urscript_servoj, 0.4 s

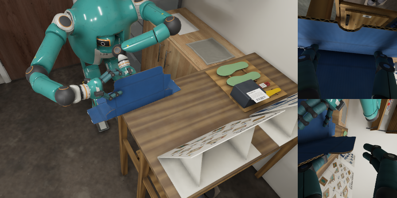R joints 81 58 -24 72 139 -81 -78, 586 -136 1044, -9 98 -20, -21 18 96, 77, tips 0 -49 146, 12 45 147, -12 45 147. L joints 126 33 -97 116 43 -91 33, 535 -31 880, 80 1 -60, -6 100 -5, 126, tips 0 74 146, 12 -74 146, -12 -74 147. Torso joints 377. Base. Camera 1222 -403 1716, -56 37 -74, 49 87 7
servoj([1.4150, 1.0159, -0.4240, 1.2514, 2.4213, -1.4091, -1.3547]) # right
rq_move(100) # right
set_thumb([0.000, -0.049, 0.146]) # right
set_index([0.012, 0.045, 0.147]) # right
set_middle([-0.012, 0.045, 0.147]) # right
servoj([2.1905, 0.5765, -1.6906, 2.0285, 0.7471, -1.5832, 0.5771]) # left
rq_move(0) # left
set_thumb([0.000, 0.074, 0.146]) # left
set_index([0.012, -0.074, 0.146]) # left
set_middle([-0.012, -0.074, 0.147]) # left
set_torso([0.377])
set_base([0.000, 0.000, 0.0000])

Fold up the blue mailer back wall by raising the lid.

servoj([1.2644, 1.0920, -0.3144, 1.2056, 2.4472, -1.2929, -1.3850]) # right
rq_move(98) # right
set_thumb([0.000, -0.048, 0.146]) # right
set_index([0.012, 0.046, 0.147]) # right
set_middle([-0.012, 0.046, 0.147]) # right
servoj([2.1749, 0.5772, -1.6971, 2.0264, 0.7401, -1.5680, 0.5884]) # left
rq_move(19) # left
set_thumb([0.000, 0.070, 0.148]) # left
set_index([0.012, -0.068, 0.148]) # left
